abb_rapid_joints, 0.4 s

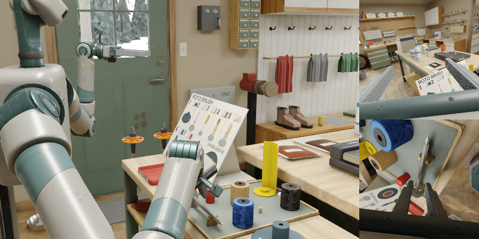R joints 33 54 -36 138 -107 68 132, 474 -137 70, 27 65 -71, -84 -19 -50, 30. L joints 13 54 66 131 -87 88 7, 418 523 440, 96 -28 -7, -28 -96 2, 128. Torso joints 625. Base. Camera 237 -1045 511, 20 95 -22, 98 -21 -1
T_ROB_R: MoveAbsJ [33.3,54.1,-35.9,137.6,-106.9,68.4,132.0], vmax, fine, tool0;
T_ROB_R: g_MoveTo 30.0;
T_ROB_L: MoveAbsJ [13.2,54.4,66.5,130.6,-87.2,87.5,6.7], vmax, fine, tool0;
T_ROB_L: g_MoveTo 128.0;
Set_torso [624.5];
Set_base [0.0,0.0,0.0];

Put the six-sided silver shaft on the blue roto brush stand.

T_ROB_R: MoveAbsJ [33.0,53.0,-36.6,136.8,-108.0,68.4,131.6], vmax, fine, tool0;
Set_base [0.1,-0.1,0.0];
